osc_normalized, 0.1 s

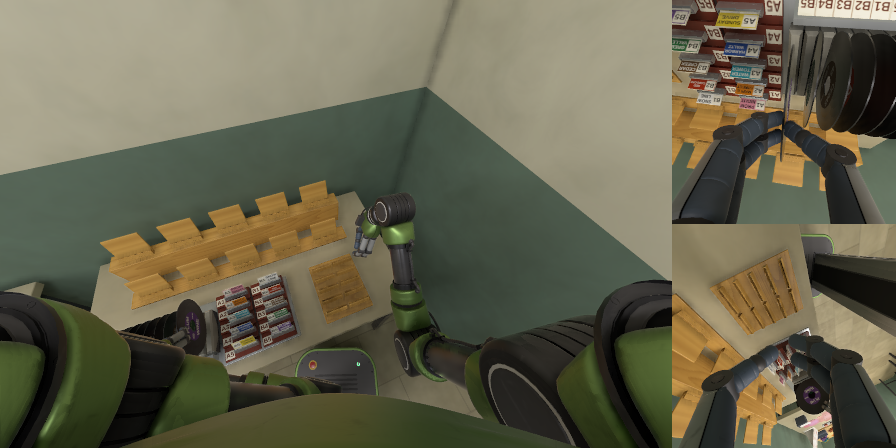R 441 -79 324, -25 28 -93, -97 -8 24, 12, tips 0 -15 145, 12 14 147, -12 14 147. L 207 459 241, 51 6 -86, -28 96 -10, 0, tips 0 7 145, 12 -7 146, -12 -6 147. Base. Camera 103 -1 974, 56 -1 -83, -2 -100 0

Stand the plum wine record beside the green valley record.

[0.000, 0.000, 0.000, 0.000, 0.000, 0.000, 0.82, 0.000, 0.000, 0.000, 0.000, 0.000, 0.000, 0.000, 0.000, 0.000, -0.005, 0.017, -0.011, 0.007, 0.008, 0.000, 1.00, 0.000, 0.000, 0.000, 0.000, 0.000, 0.000, 0.000, 0.000, 0.000, 0.000, 0.000, 0.000]
